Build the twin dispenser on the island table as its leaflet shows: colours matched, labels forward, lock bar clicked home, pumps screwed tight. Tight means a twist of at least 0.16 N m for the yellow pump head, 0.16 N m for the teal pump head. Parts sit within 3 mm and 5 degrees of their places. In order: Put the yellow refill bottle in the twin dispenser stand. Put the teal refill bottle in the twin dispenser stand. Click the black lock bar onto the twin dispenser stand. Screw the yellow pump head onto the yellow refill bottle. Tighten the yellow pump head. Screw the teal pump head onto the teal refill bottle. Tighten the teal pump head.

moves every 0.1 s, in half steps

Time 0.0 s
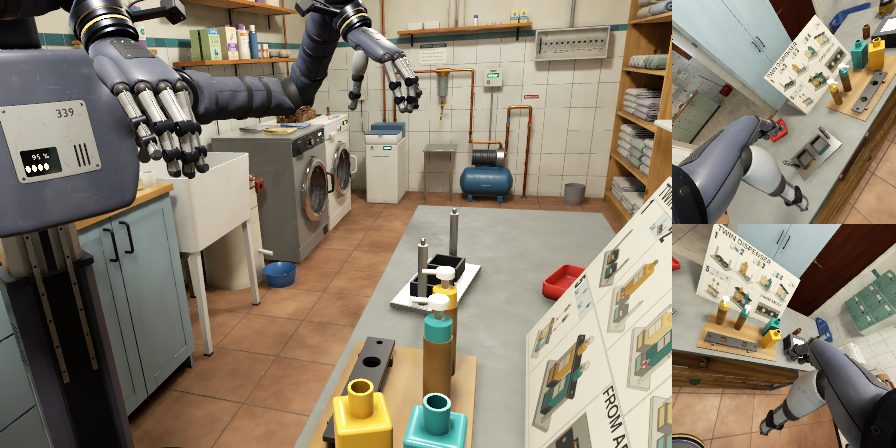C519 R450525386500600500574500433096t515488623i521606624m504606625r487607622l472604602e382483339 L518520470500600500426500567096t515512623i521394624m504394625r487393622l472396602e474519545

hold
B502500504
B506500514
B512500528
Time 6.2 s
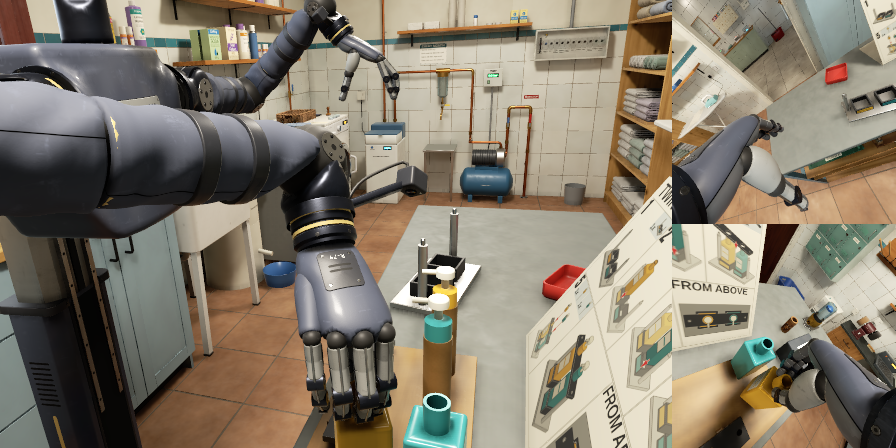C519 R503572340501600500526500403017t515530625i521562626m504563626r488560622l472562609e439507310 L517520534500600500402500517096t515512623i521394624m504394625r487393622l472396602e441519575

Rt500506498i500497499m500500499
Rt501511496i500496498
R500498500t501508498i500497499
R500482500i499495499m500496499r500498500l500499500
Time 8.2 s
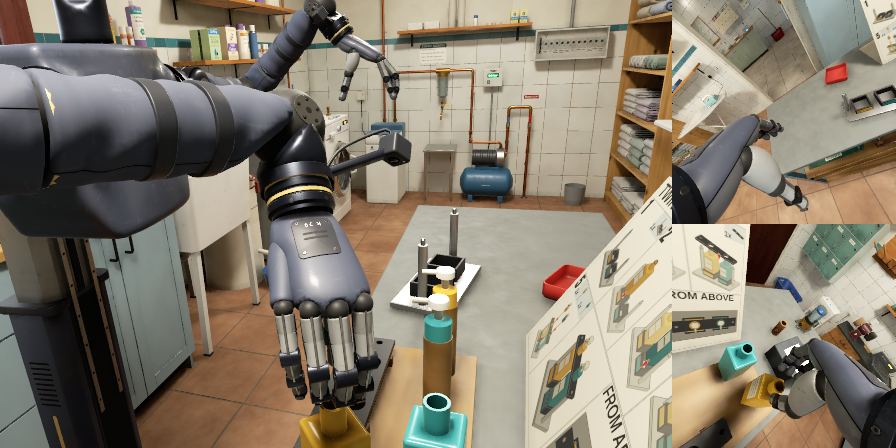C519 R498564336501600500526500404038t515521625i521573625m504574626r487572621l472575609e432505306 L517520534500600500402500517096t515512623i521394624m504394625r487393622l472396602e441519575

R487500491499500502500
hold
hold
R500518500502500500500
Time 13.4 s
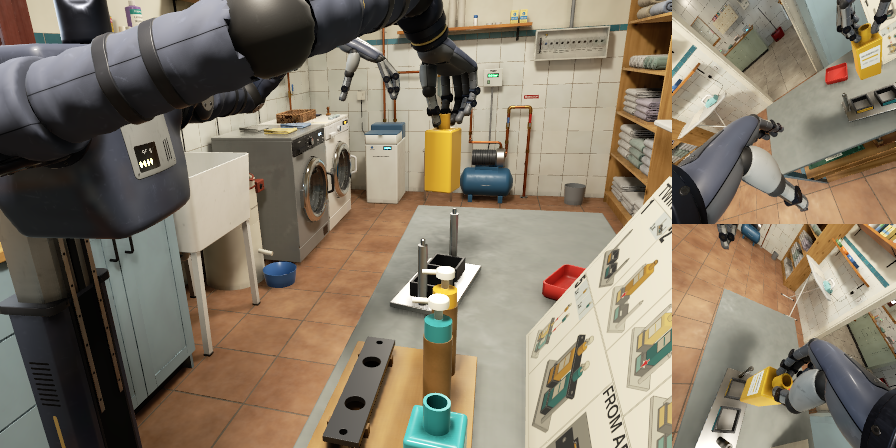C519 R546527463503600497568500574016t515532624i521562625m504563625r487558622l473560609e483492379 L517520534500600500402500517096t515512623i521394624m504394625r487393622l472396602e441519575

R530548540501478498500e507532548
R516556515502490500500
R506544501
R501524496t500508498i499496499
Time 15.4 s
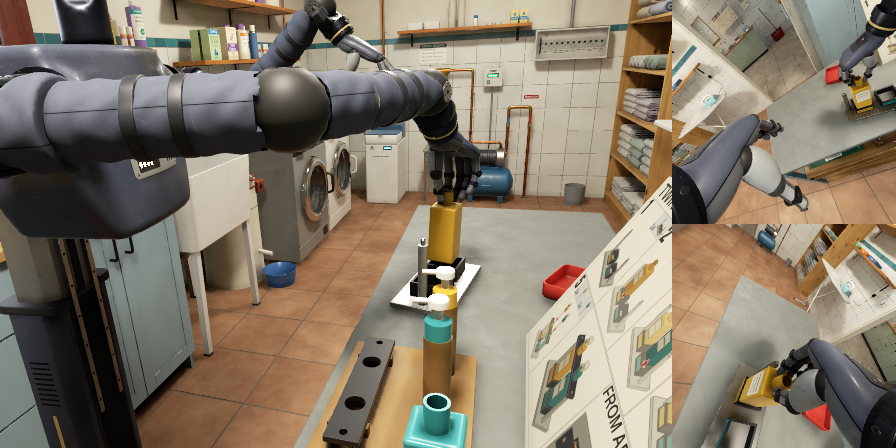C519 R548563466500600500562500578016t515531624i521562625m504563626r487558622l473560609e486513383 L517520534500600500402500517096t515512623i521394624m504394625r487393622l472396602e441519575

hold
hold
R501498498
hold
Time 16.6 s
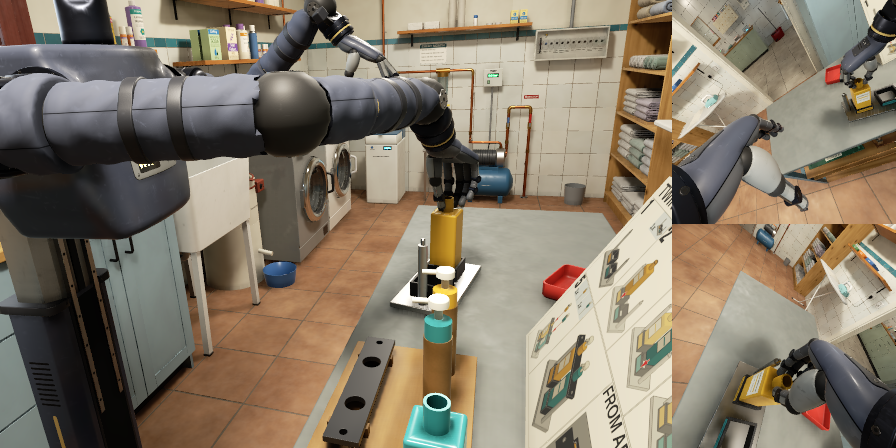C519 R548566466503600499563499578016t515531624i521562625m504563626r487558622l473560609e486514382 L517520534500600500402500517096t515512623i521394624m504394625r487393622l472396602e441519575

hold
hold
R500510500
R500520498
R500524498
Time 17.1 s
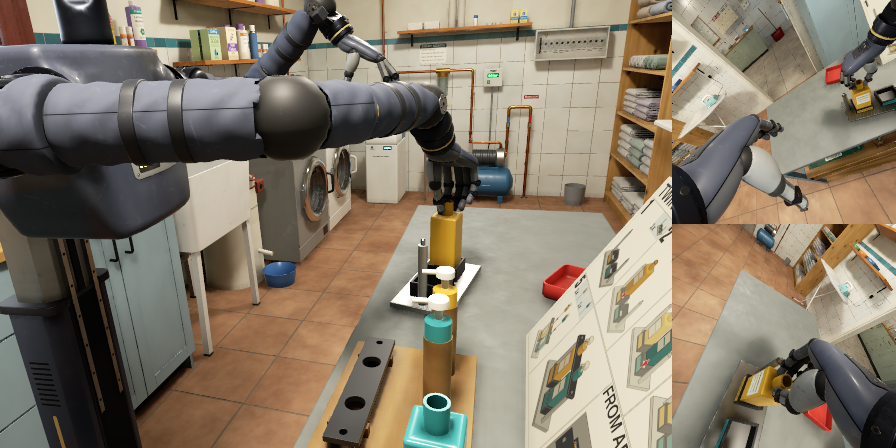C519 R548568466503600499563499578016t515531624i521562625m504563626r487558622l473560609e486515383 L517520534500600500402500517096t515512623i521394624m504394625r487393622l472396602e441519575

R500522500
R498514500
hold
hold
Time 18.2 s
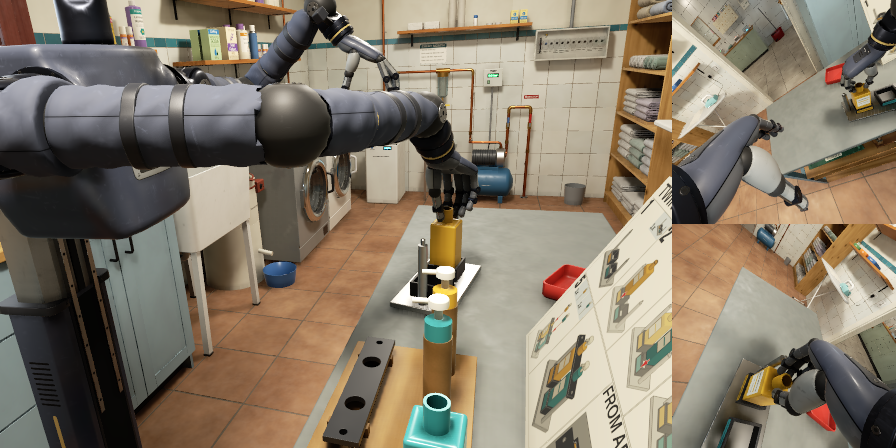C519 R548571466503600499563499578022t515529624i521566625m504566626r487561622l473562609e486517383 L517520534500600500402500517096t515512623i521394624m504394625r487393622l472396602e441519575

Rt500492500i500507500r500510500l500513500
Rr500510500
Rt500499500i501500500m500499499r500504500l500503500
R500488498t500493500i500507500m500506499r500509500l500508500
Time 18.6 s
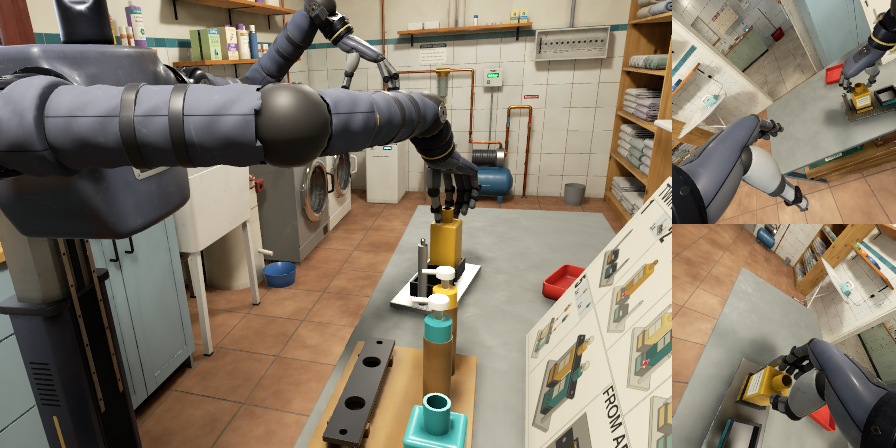C519 R548571466503600499563499578036t515521624i521572625m504573626r487572622l473575609e486517383 L517520534500600500402500517096t515512623i521394624m504394625r487393622l472396602e441519575

R500470498t500485500i500516500m500515499r500516500l500516499
R498448492t500485500m500515500r500514500l500514499
R496428484r500510499e497456480
R490426459500498500500
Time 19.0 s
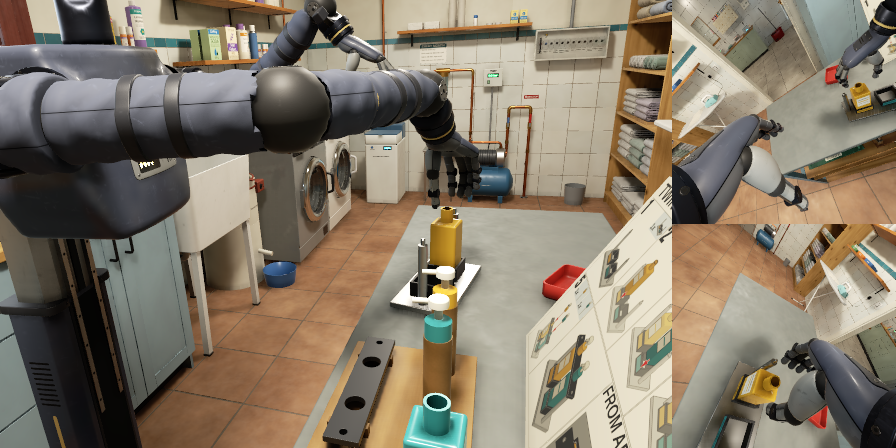C519 R548560464503600499563499578065t515507624i521587625m504587625r487587622l472590609e485511380 L517520534500600500402500517096t515512623i521394624m504394625r487393622l472396602e441519575

R481438430499494502500l500501500
R478460409500492502500
R477482396500492502500
R474496393500494502500e475500403
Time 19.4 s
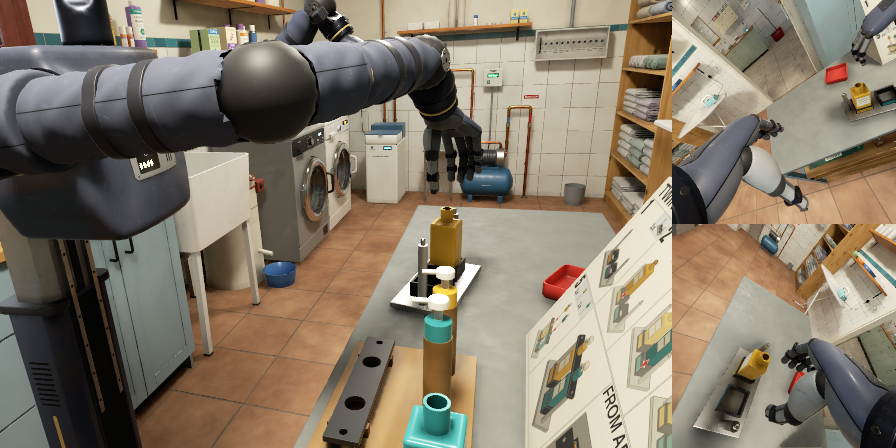C519 R543551446503600499559499581067t515505624i521588625m504588625r487589621l472591609e482507362 L517520534500600500402500517096t515512623i521394624m504394625r487393622l472396602e441519575

R475500395500492502500e467502405
R473500395500492502500e462506410
R473500395499492502500
R475500395499492502500
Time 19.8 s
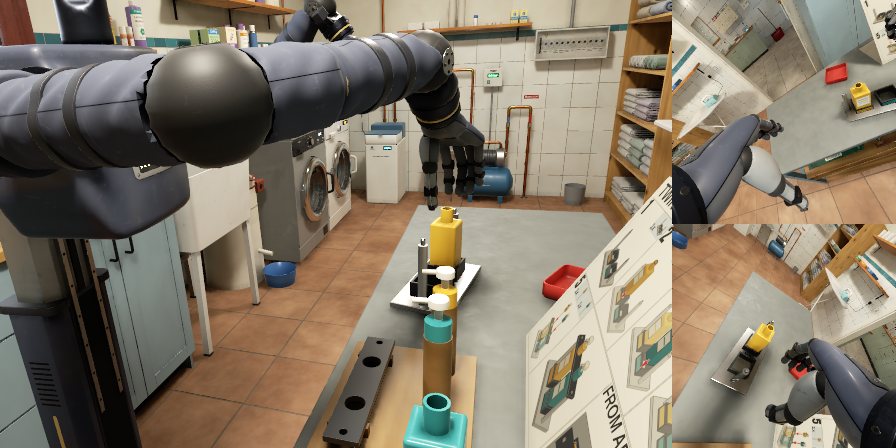C519 R538551423503600499554499584067t515505624i521588625m504588625r487589621l472591609e474508342 L517520534500600500402500517096t515512623i521394624m504394625r487393622l472396602e441519575

R475500395500492502500
R475500395500492502500
R475498395500492502500e443506435
R475500395500492502500
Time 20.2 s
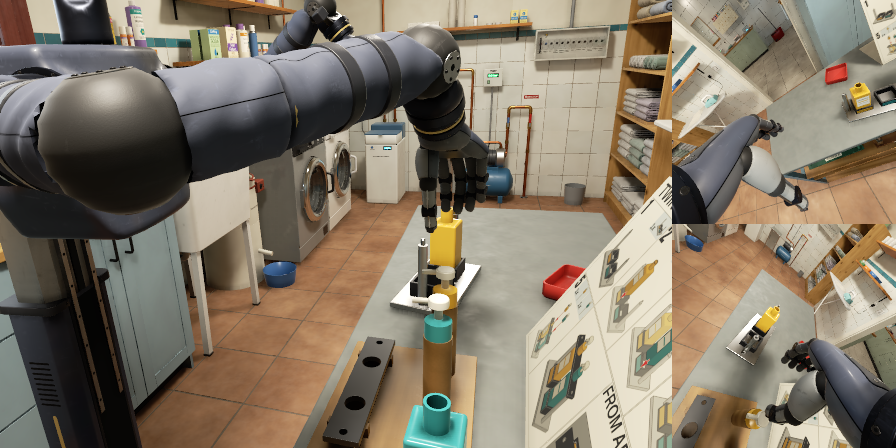C519 R532551400502600500549499587067t515505624i521588625m504588625r487589621l472591609e462511326 L517520534500600500402500517096t515512623i521394624m504394625r487393622l472396602e441519575

R475498397499494502500
R475500397499494502500
R475498395500492502500e445502460
R475498395500492502500
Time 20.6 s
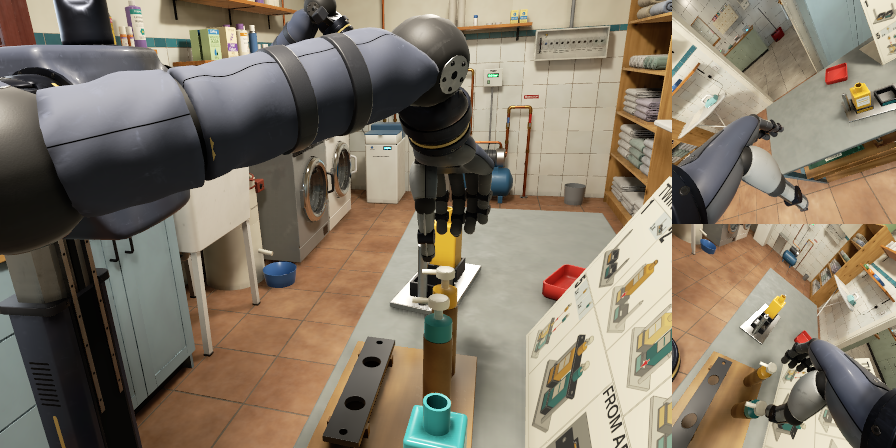C519 R526550377501600500544499590067t515505624i521588625m504588625r487589621l472591609e450513315 L517520534500600500402500517096t515512623i521394624m504394625r487393622l472396602e441519575

R475498397500492500500
R475500397499492502500
R475498397499494502500
R475502397500494502500
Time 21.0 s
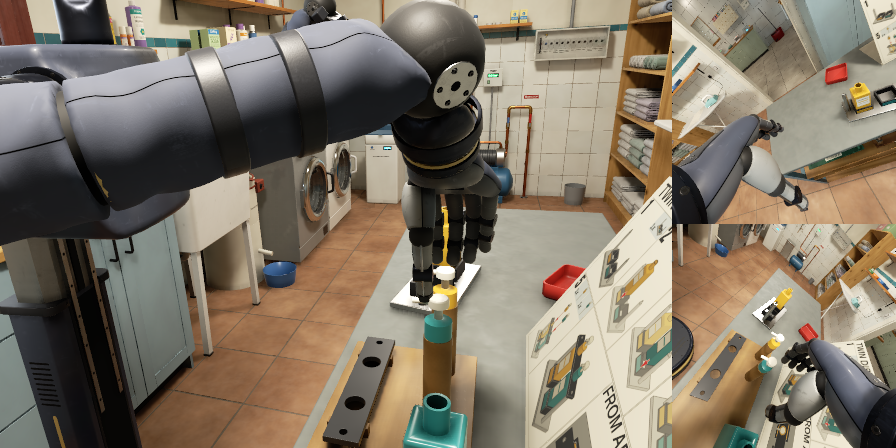C519 R521550354501600500539500592067t515505624i521588625m504588625r487589621l472591609e439515309 L517520534500600500402500517096t515512623i521394624m504394625r487393622l472396602e441519575

R475508397500492502500e470498485
R480526416
R487552447498496500500
R494562475
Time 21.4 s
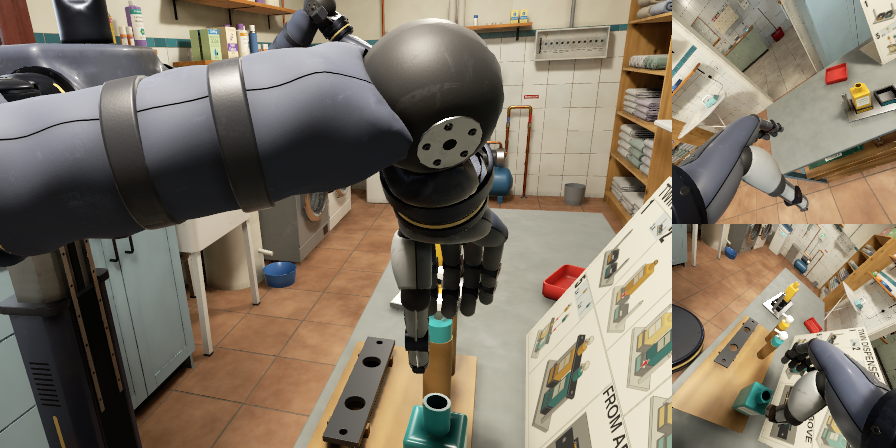C519 R516556336500600500535500594067t515505624i521588625m504588625r487589621l472591609e433516307 L517520534500600500402500517096t515512623i521394624m504394625r487393622l472396602e441519575

R500550490
R500530498
hold
hold
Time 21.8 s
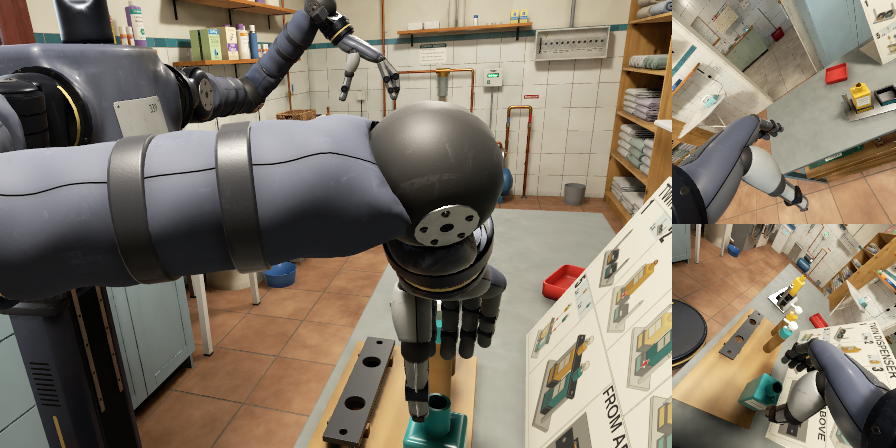C519 R516564335500600500534500594067t515505624i521588625m504588625r487589621l472591609e433519307 L517520534500600500402500517096t515512623i521394624m504394625r487393622l472396602e441519575

hold
hold
hold
R502520500
R502542500
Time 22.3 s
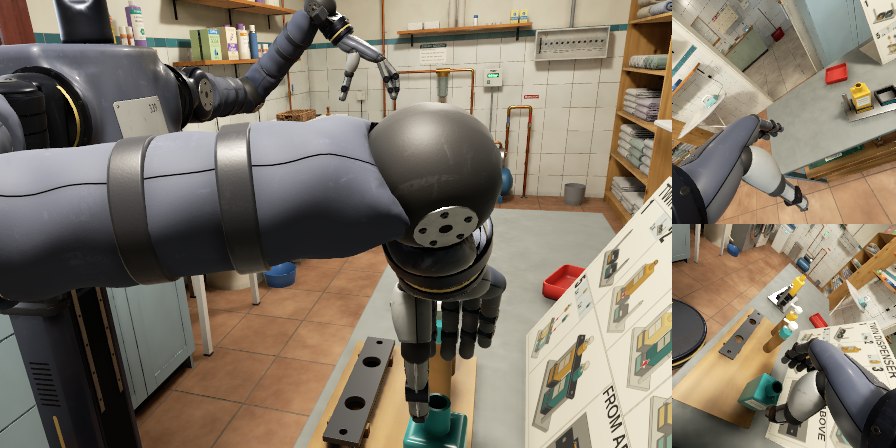C519 R516565335500600500534500594067t515505624i521588625m504588625r487589621l472591609e433519307 L517520534500600500402500517096t515512623i521394624m504394625r487393622l472396602e441519575

R500554500
R500554500
R500550500e502508501
R500542500e502506501
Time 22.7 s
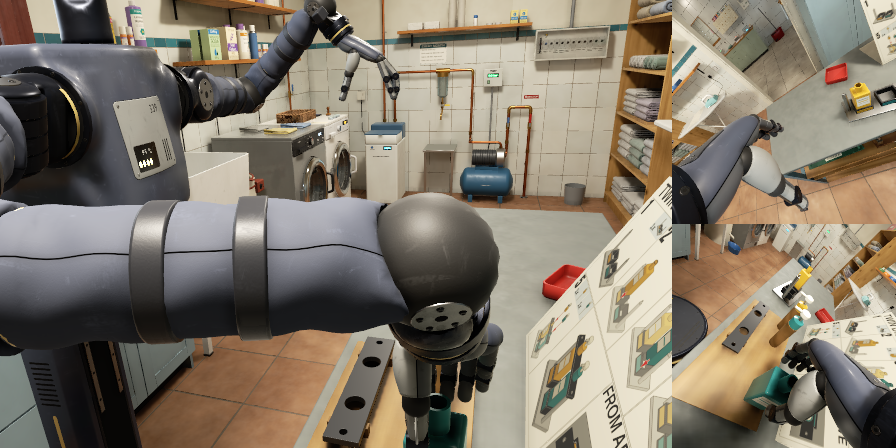C519 R516577335500600500534500594067t515505624i521588625m504588625r487589621l472591609e433523307 L517520534500600500402500517096t515512623i521394624m504394625r487393622l472396602e441519575

R500524500
hold
hold
hold
Rt500510500i500491500m500492500r500491500l500492500
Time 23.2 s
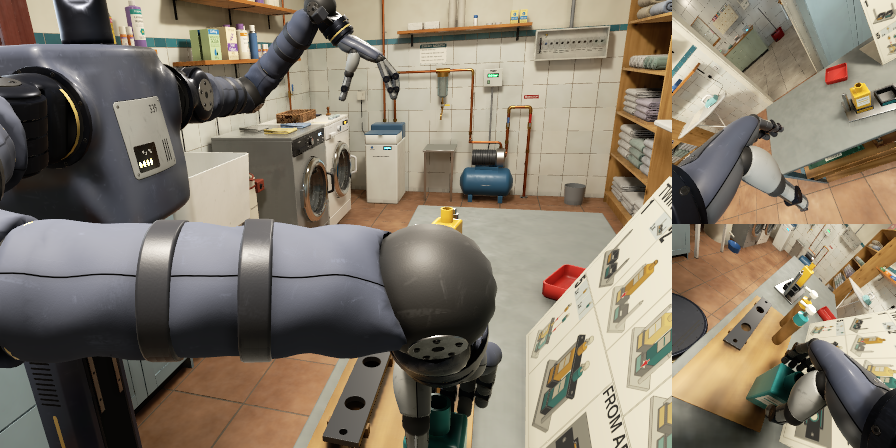C519 R516580335500600500534500594067t515506624i521588625m504588625r487589621l472590609e433524307 L517520534500600500402500517096t515512623i521394624m504394625r487393622l472396602e441519575

Rt500514500i500487500m500488500r500488500l500488500
Rt500513500i500488500m500488500r500488500l500489500
Rt500502500i500499500m501500500r500494500l500496500
Rt501505500i500499500m500501500r500497500l500498500
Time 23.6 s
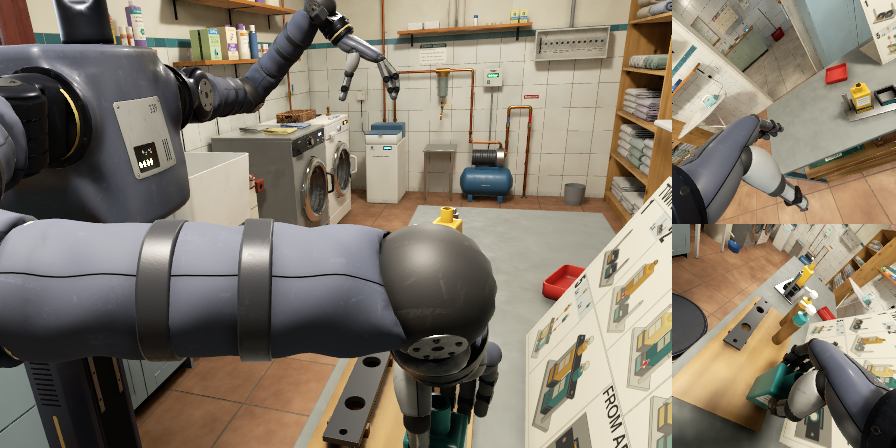C519 R516580335500600500534500594049t515515624i521578625m504579625r487577621l472578609e433524307 L517520534500600500402500517096t515512623i521394624m504394625r487393622l472396602e441519575

Rt501511499i500496500m500500499r500499500
R500490500t501512498i500494499m500498499r500498500
R500472500t500513498i500492499m500496499l500498500
R500460500i500491499m500496500l500497500
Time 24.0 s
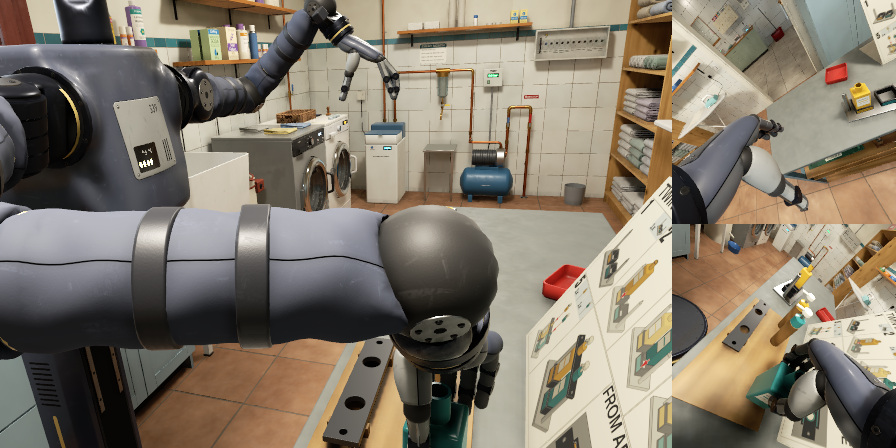C519 R516576335500600500534500594046t516517624i521578625m504578625r487578622l472576609e433523307 L517520534500600500402500517096t515512623i521394624m504394625r487393622l472396602e441519575

R500460500
R500470500
Ri500492499
hold
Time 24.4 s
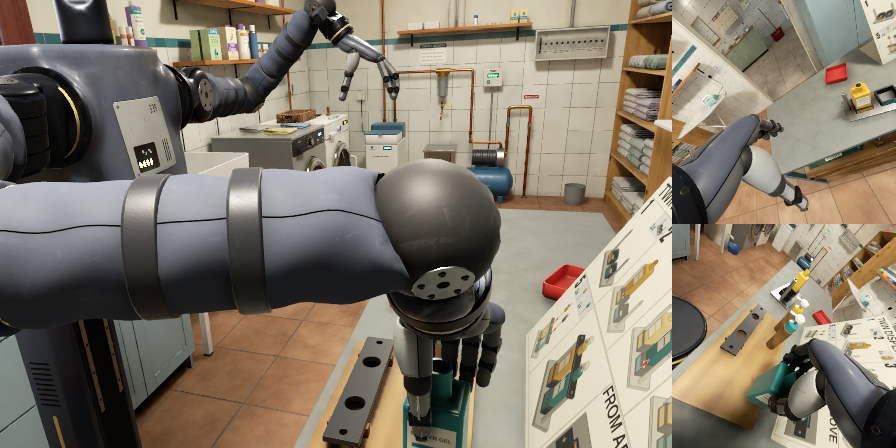C519 R516571335500600500534500594045t516517624i521578625m504578625r487577622l472574609e433521307 L517520534500600500402500517096t515512623i521394624m504394625r487393622l472396602e441519575

hold
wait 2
R499500502
hold
hold
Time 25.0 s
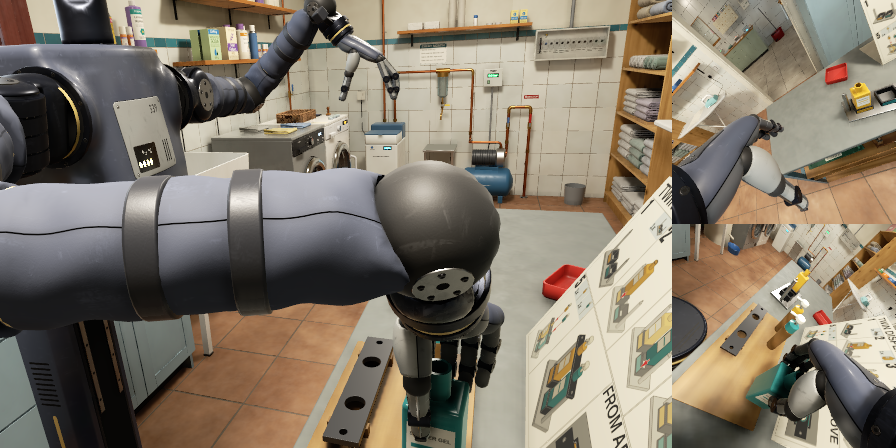C519 R516571335500600500534500594045t516517624i521578625m504578625r487577622l472574609e433521307 L517520534500600500402500517096t515512623i521394624m504394625r487393622l472396602e441519575

hold
R500480500
R500458500
R500436500
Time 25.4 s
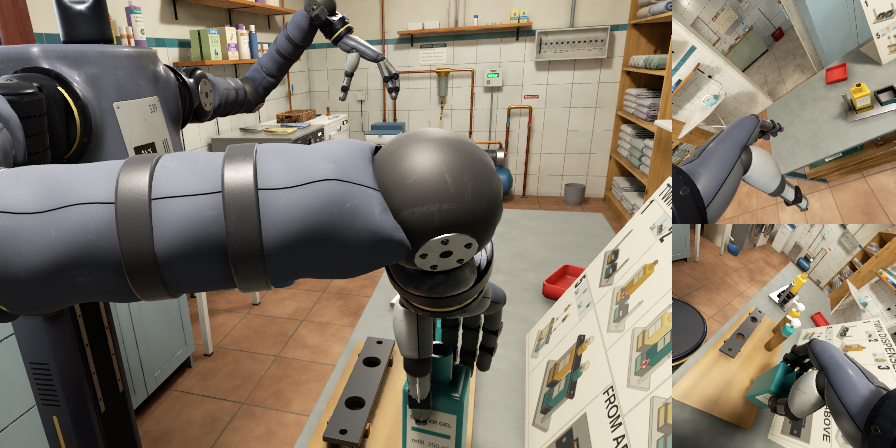C519 R516565335500600500534500594045t516517624i521578625m504578625r487577622l472574609e433520307 L517520534500600500402500517096t515512623i521394624m504394625r487393622l472396602e441519575

R500418500
R499402504e506466501
R500396508500502500500e509460504
R505398521500508500500e512464505
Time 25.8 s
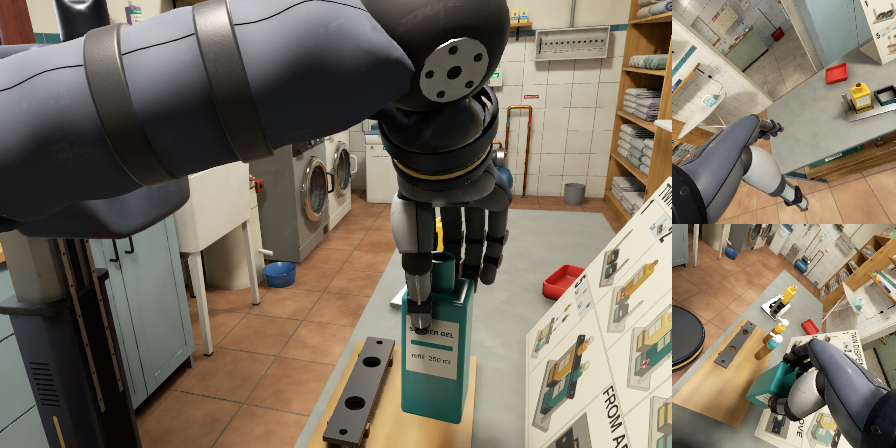C519 R516544336500600500536500593045t516517624i521578625m504578625r487577622l472574609e434513307 L517520534500600500402500517096t515512623i521394624m504394625r487393622l472396602e441519575

R509406537500516502500e512468507
R513424561500526500500e510472506
R515442581500534500500e510478506
R519466594500540500500e512480507
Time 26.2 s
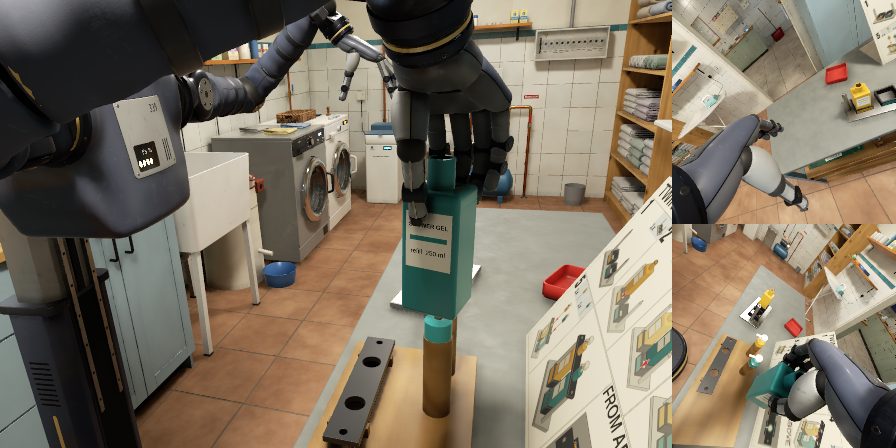C519 R519528351500600500555500583045t516517624i521578625m504578625r487577622l472574609e437507309 L517520534500600500402500517096t515512623i521394624m504394625r487393622l472396602e441519575

R520486602500544500500t499512498r501497499e517482510
R521502604502546500500e524482515
R521508604502544500500
R519510604500544500500
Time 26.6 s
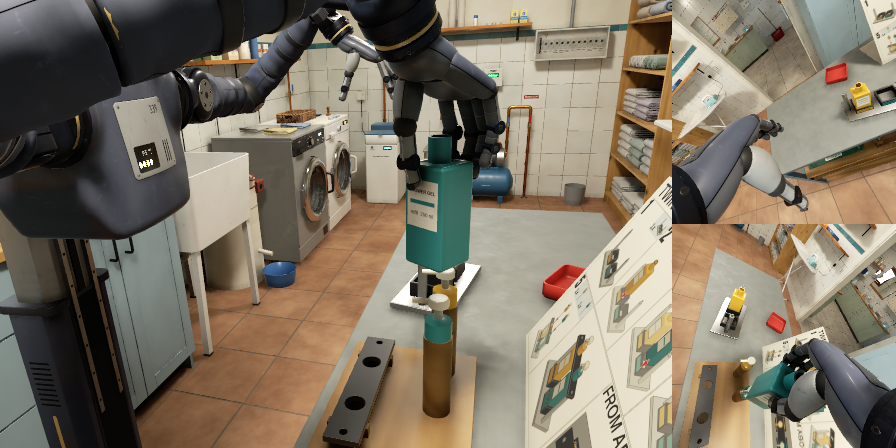C519 R524529373499600500580501560046t515517624i521577625m504578625r488577621l472574609e443502312 L517520534500600500402500517096t515512623i521394624m504394625r487393622l472396602e441519575

R519512604500546500500
R521510604501546498500
R521510604500544498500
R520510602500544500500e569464572
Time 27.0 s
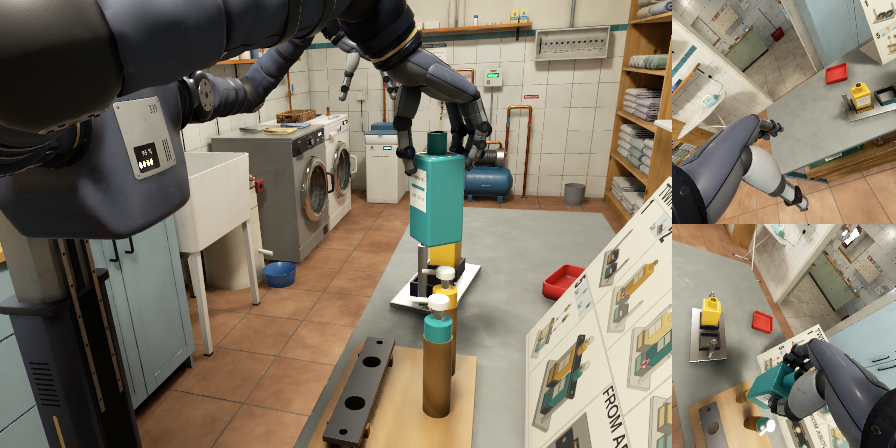C519 R529531397500600499595500530046t515517624i521577625m504578625r488577621l472574609e456497323 L517520534500600500402500517096t515512623i521394624m504394625r487393622l472396602e441519575

R520510602500546500500e570462586
R521510604500546500500e568468597
R519510604502546500500e565474608
R520510602500546498500e559482617
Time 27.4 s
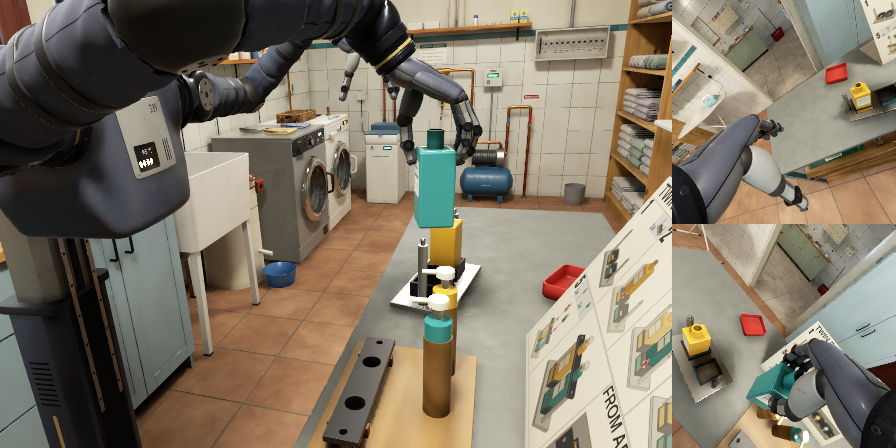C519 R533534419499600500600501496046t515517624i521577625m504578625r488577621l472574609e471490344 L517520534500600500402500517096t515512623i521394624m504394625r487393622l472396602e441519575

R520510602500544498500e551486628
R519512604500544500500e540490634
R518512601500544500500e529496637
R515520589500538498500
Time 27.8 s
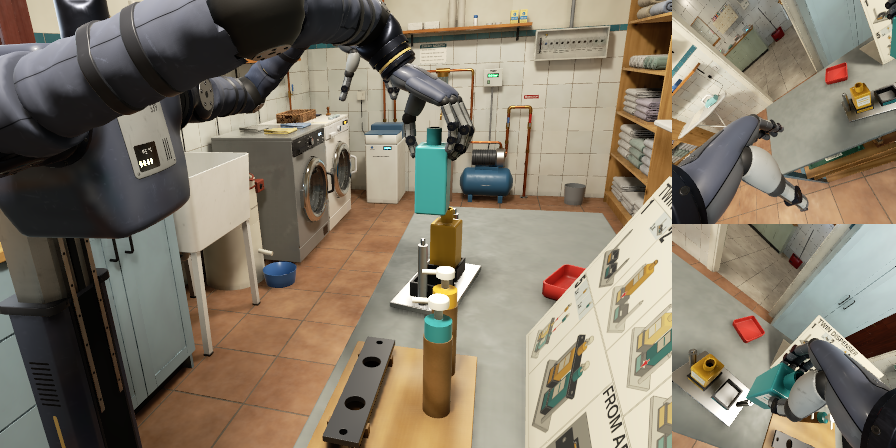C519 R538537442499600499593501463046t515517624i521577625m504578625r488577621l472574609e481488373 L517520534500600500402500517096t515512623i521394624m504394625r487393622l472396602e441519575

R512530569500530498500e513530598
R507536537500516500500e511540553
R502536510e507532513
R501522496e505520497
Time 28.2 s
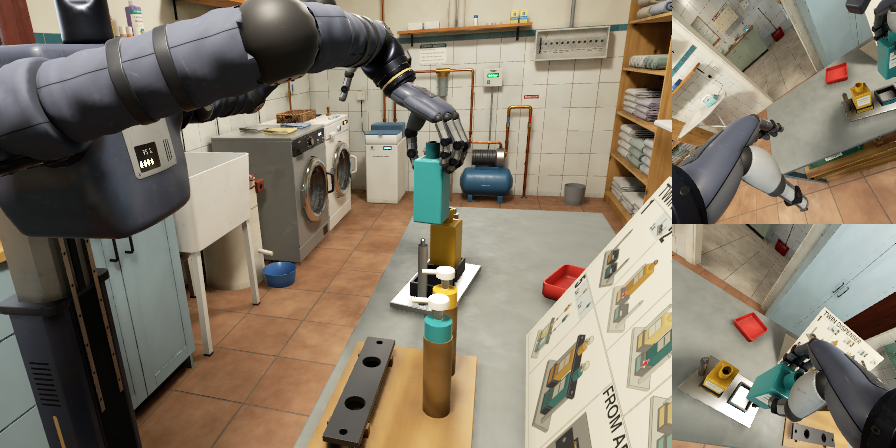C519 R539544449499600499589500454046t515517624i521577625m504578625r488577621l472574609e483494387 L518520534500600500402500517096t515512623i521394624m504394625r487393622l472396602e441519575

Re501506494
hold
hold
hold
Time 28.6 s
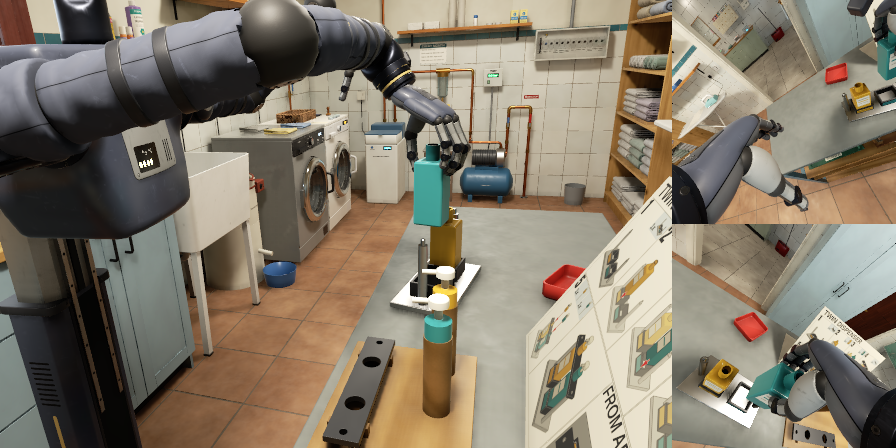C519 R539544449499600499589500454046t515517624i521577625m504578625r488577621l472574609e483495386 L517520534500600500402500517096t515512623i521394624m504394625r487393622l472396602e441519575

hold
hold
R501498498
hold
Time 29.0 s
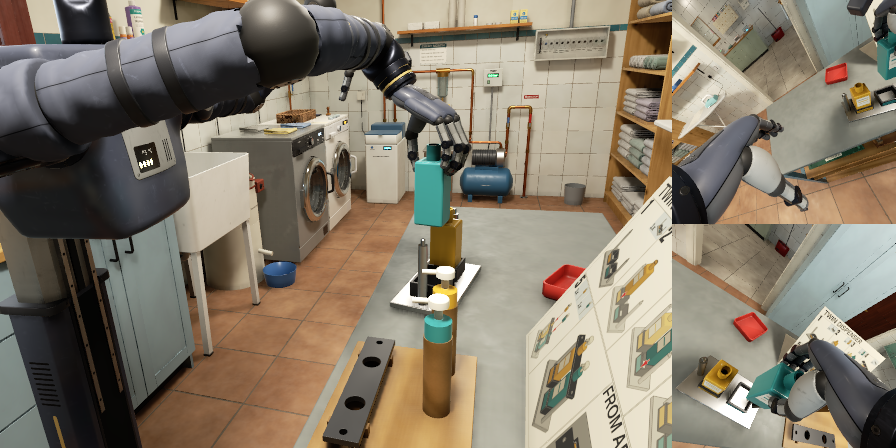C519 R540544448499600499589500454046t515517624i521577625m504578625r488577621l472574609e483495386 L517520534500600500402500517096t515512623i521394624m504394625r487393622l472396602e441519575

hold
hold
hold
R498516499501502498500t500513498m501497499r500498500
R500534500503504497500
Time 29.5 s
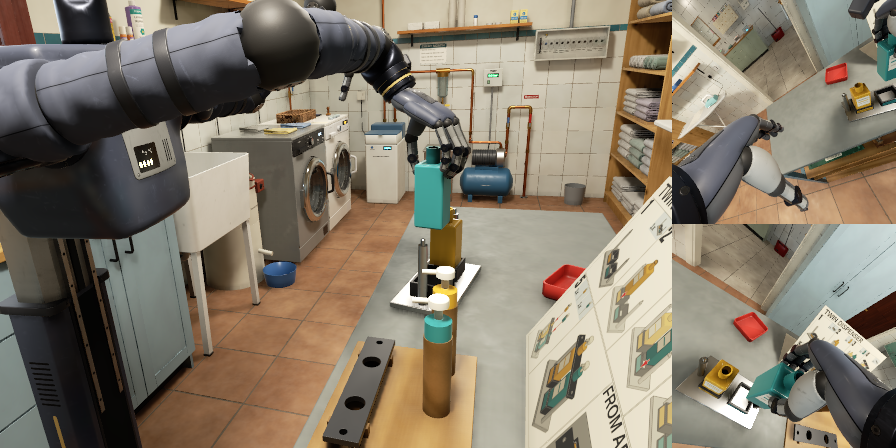C519 R539547449501600500588500453045t515517624i521577625m504578625r488577621l472574609e484496386 L517520534500600500402500517096t515512623i521394624m504394625r487393622l472396602e441519575

R500554500e509548496
R500568500e509560496
R500578498e508560500
R500576500e503560497
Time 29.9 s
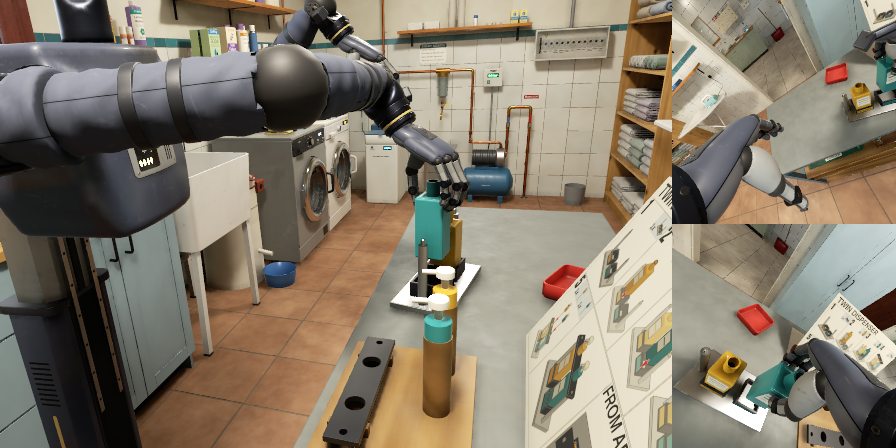C519 R540562449500600501588500452045t515517624i521577625m505578625r488578621l472574609e485507385 L518520534500600500402500517096t515512623i521394624m504394625r487393622l472396602e441519575

R498562500e502550500
R498542500
R500520500
hold
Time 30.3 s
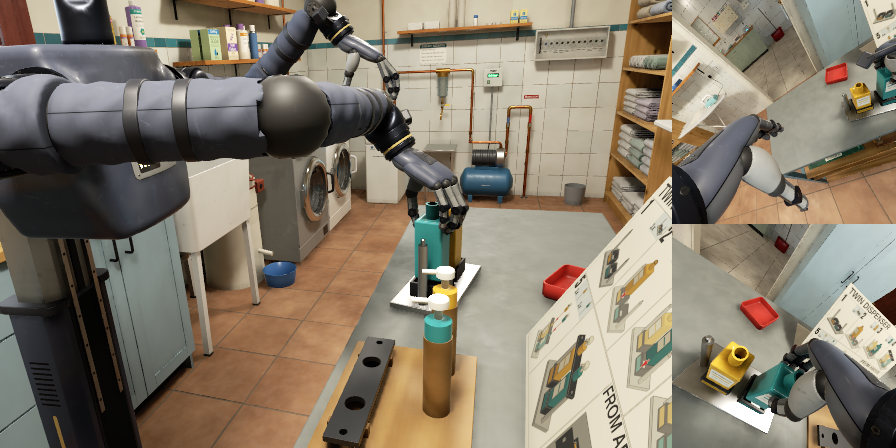C519 R540570449501600501588500452045t515517624i521577625m505578625r488578621l472574609e486515386 L517520534500600500402500517096t515512623i521394624m504394625r487393622l472396602e441519575

hold
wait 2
R500508500
R500516500499502502500e499520506
R500524498t501513498e499530506
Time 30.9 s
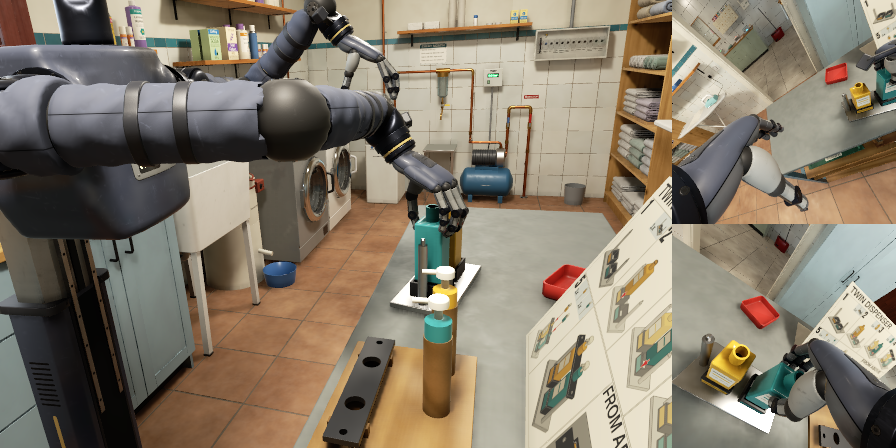C519 R540572449500600500588500452045t515517624i521577625m505578625r488578621l472574609e486517386 L517520534500600500402500517096t515512623i521394624m504394625r487393622l472396602e441519575

R500526498e499530502
R500528500
R500530500
R500518500
